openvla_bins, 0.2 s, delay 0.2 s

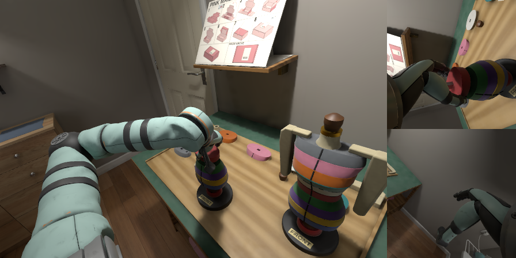R 474 95 -178, 30 76 57, 68 -59 42, 81, tips 14 0 94, 19 100 99, 3 103 102. L 41 68 545, -19 58 79, -74 45 -50, 58, tips 13 -4 105, 18 -75 105, 3 -75 106. Base. Head 53 22. Camera 544, -18 -85 -49

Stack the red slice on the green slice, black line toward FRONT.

128 128 128 128 128 128 255 128 128 128 128 128 128 128 128 128 128 130 129 128 128 128 137 128 128 128 128 128 128 128 128 128 128 128 128 128 128
